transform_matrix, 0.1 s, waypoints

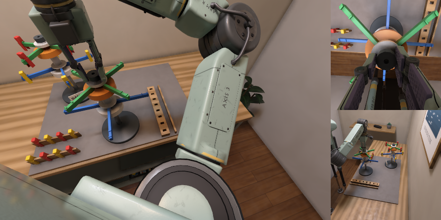R 440 303 307, 1 1 -100, 63 -78 0, 32. Base. Camera 225 24 539, 56 19 -81, 33 -95 0
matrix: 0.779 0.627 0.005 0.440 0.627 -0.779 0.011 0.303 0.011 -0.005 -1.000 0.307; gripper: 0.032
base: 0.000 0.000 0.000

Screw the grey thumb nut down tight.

matrix: 0.999 0.032 0.003 0.440 0.032 -0.999 0.012 0.302 0.004 -0.012 -1.000 0.305; gripper: 0.028
